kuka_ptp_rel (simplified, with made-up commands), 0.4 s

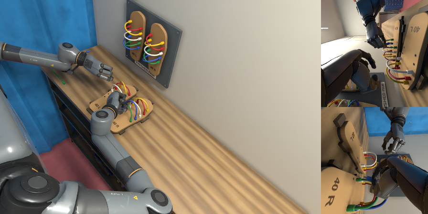R joints 51 44 -83 120 -21 -54 38, 515 71 80, 80 -3 -60, 25 93 28, 0, tips 18 35 108, 24 51 109, 6 45 63, -14 42 56. L joints -4 80 -20 115 -14 25 22, 538 219 133, 82 -28 -50, 13 94 -31, 8, tips 17 -29 107, 25 -64 109, 6 -44 75, -13 -41 66. Torso joints 619. Base. Camera 166 -424 779, 51 42 -75, 75 -65 15

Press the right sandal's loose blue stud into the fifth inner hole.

R: PTP_REL {A1 -2.54, A2 -0.45, A3 -0.76, A4 -2.30, A5 -8.48, A6 1.19, A7 1.60}
L: GRIP(7.9)
